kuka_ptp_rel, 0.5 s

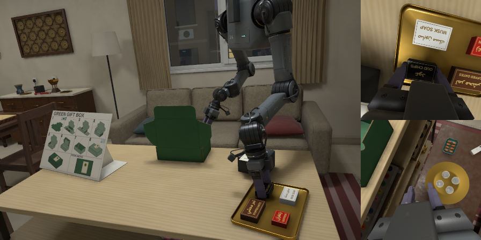R joints -31 10 -41 111 46 -44 -4, 267 -102 53, 51 -1 -86, -2 -100 0, 36. L joints -5 8 28 84 28 -85 77, 288 541 20, -15 15 -98, 73 68 0, 69. Torso joints 587. Base. Camera 745 1258 545, -23 -93 -29, -96 27 -10

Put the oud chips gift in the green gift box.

R: PTP_REL {A1 -0.07, A2 0.15, A3 0.10, A4 0.12, A5 -0.07, A6 -0.05, A7 0.04}
L: PTP_REL {A1 -6.70, A2 3.36, A3 -5.84, A4 16.12, A5 2.85, A6 -11.39, A7 0.80}
L: GRIP(65.3)
